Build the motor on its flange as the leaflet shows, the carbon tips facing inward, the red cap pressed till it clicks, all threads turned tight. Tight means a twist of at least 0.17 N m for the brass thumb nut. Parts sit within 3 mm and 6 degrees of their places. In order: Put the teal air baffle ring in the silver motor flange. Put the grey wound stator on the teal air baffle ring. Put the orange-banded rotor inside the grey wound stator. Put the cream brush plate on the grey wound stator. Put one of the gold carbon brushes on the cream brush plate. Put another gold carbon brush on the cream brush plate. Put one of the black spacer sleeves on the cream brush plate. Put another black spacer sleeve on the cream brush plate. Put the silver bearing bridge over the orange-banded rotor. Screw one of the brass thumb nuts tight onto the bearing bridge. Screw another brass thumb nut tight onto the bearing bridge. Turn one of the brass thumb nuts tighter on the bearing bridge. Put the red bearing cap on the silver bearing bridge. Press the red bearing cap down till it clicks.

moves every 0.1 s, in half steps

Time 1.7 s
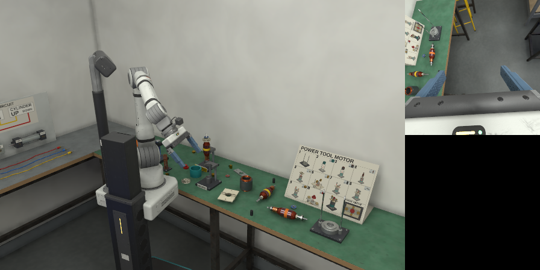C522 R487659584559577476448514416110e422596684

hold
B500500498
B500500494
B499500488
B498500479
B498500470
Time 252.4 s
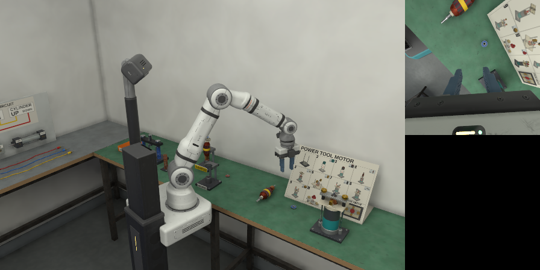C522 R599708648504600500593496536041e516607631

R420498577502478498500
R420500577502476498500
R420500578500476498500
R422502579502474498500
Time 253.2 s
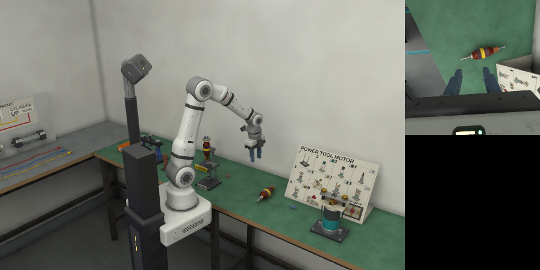C522 R565710681507600504574492567041e495600637

R420510578503470496500
R420512577502470498500
R422512577504470499500
R422514579504470499500
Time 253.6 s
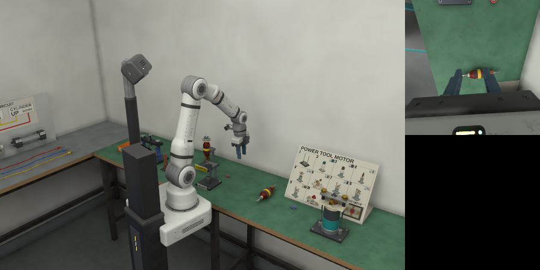C522 R548712697508599507557489581041e490599640

R420516578504468499500
R420518578504468499500
R422520579504470499500
R422522579504472499500
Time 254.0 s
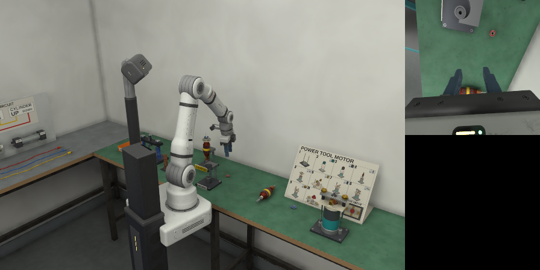C522 R532716713508599511538486592041e487600646

R422522579502472498500
R422524579502472498500
R422528577504472501500
R422530577504474501500
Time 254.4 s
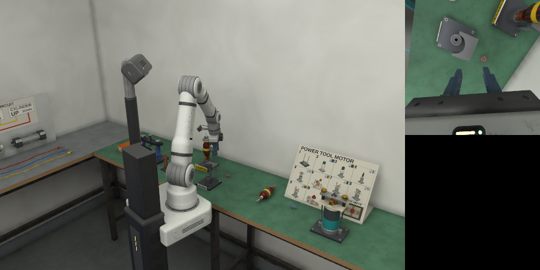C522 R515721729507599514518485597041e485602655

R424532577504476499500
R424536577504476499500
R425538575504478501500
R427542574504480501500
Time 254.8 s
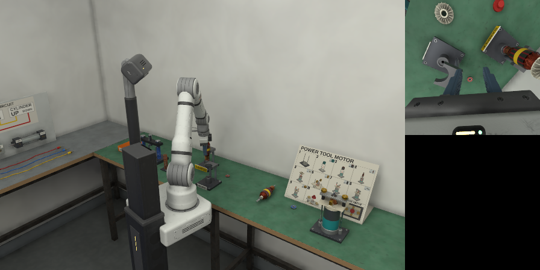C522 R499728745505598518501482598041e481607668

R427544572504480501500
R427550572504480501500
R428552570504482501500
R430558566504484501500
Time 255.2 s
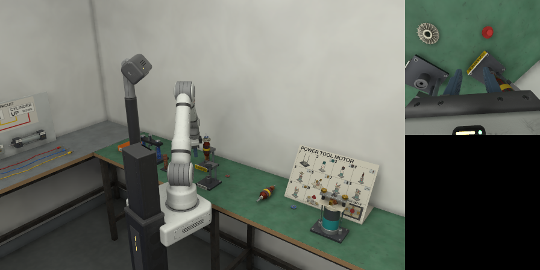C522 R483738760502598520488480597041e476616682

R433562565504486501500
R437568561502486500500
R444568557502488500500
R465544534
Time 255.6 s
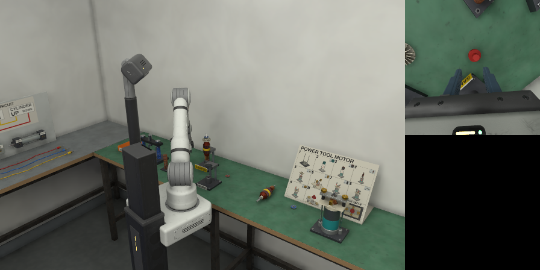C522 R470752772500598521478479595041e470628695

R488516512502498500500
hold
hold
R501516506486500499495
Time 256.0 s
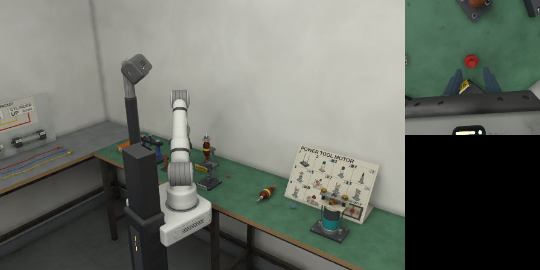C522 R468754774500598522477479595041e470630697

R500534512473500501500
R500552512469500500500
R500556508474500499500
R502546502484500499500
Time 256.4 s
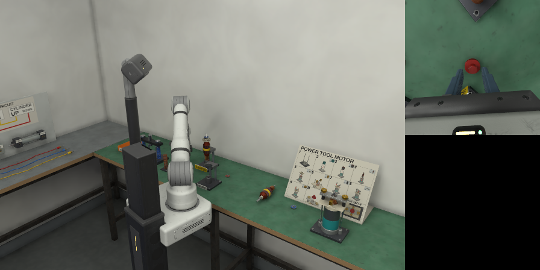C522 R468763776500600503477497597036e470642706

R500534502
R500518500
hold
hold
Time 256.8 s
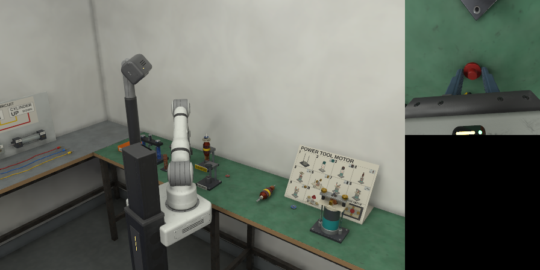C522 R468768776500600500477500597036e469646709

hold
R500500500500500500464
hold
hold
hold
